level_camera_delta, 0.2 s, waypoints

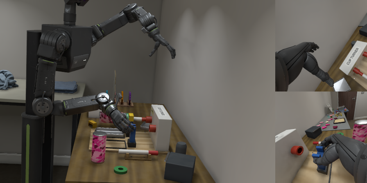R 18 515 1537, 81 58 5, 7 -1 -100, 39, tips 13 13 105, 18 65 106, 4 65 106, -11 62 102, -23 59 92. L 140 187 1735, 0 100 0, -97 0 25, 81, tips 13 19 98, 18 -100 97, 3 -103 96, -11 -102 95, -24 -98 78. Base. Camera 624, 2 22 98, 100 -9 0

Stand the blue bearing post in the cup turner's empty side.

R498499500500500500512t500492499i500507500m500507499r500508500l500513500 L502555528500500500500t500503498i500501501m500503503r500502501l500501500 B500500500
